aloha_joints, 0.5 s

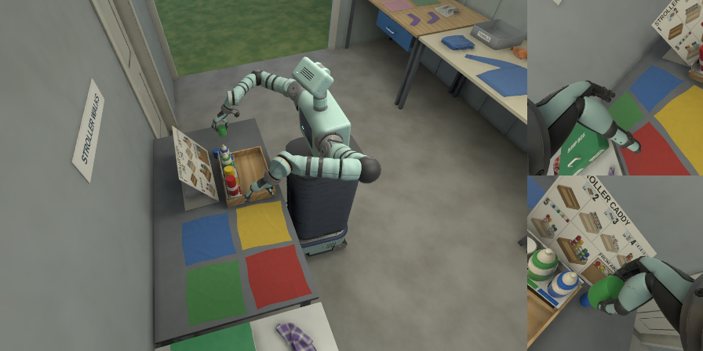R joints 59 72 -43 117 87 -92 83, 506 -251 244, 0 0 -100, 100 3 0, 40, tips 13 12 105, 17 64 105, 3 65 105. L joints 30 125 -10 117 127 -66 48, 414 378 397, 0 0 -100, -100 0 0, 81, tips 13 10 103, 18 -89 104, 3 -90 105. Torso joints 274. Base. Camera 499 1064 1356, -10 -63 -77, -97 23 -7
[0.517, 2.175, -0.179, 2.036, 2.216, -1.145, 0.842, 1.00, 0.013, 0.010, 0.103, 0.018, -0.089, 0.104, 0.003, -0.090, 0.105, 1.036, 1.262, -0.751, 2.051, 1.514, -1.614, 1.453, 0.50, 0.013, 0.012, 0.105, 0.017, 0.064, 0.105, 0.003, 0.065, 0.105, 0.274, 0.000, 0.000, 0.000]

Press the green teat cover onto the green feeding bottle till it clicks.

[0.521, 2.176, -0.182, 2.037, 2.217, -1.145, 0.841, 1.00, 0.013, 0.010, 0.103, 0.018, -0.089, 0.104, 0.003, -0.090, 0.105, 1.176, 1.066, -0.852, 2.009, 1.492, -1.741, 1.600, 0.31, 0.016, 0.046, 0.094, 0.017, 0.042, 0.099, 0.004, 0.053, 0.102, 0.274, 0.000, 0.000, 0.000]
